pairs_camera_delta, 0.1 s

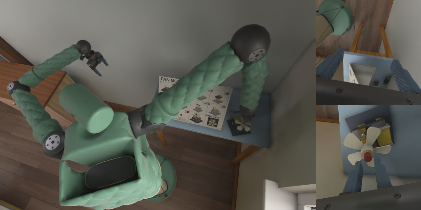R 576 104 1142, 35 43 83, -5 -88 48, 23. L -397 -259 1259, 34 51 79, 35 -85 40, 90. Base. Camera 1296, -15 -47 -87

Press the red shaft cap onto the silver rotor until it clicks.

R: position x=-5 y=-15 z=-31 rotation rx=+0.0 ry=+0.1 rz=+0.0 grip=+37 | L: position x=-1 y=+1 z=+0 | base forward=+0 left=+0 turn_left=+0.0
